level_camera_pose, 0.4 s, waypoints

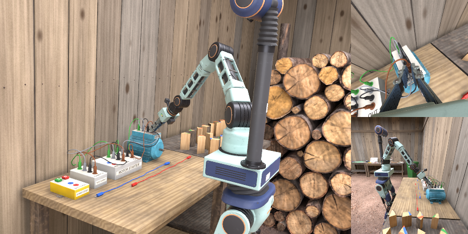R -92 457 1989, -51 67 54, 73 -1 69, 13. Base. Camera 646, 1 19 98, 100 -6 0
R477614747449567554573499569013 B500500500

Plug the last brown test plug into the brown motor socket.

R477615747451569553573500569023
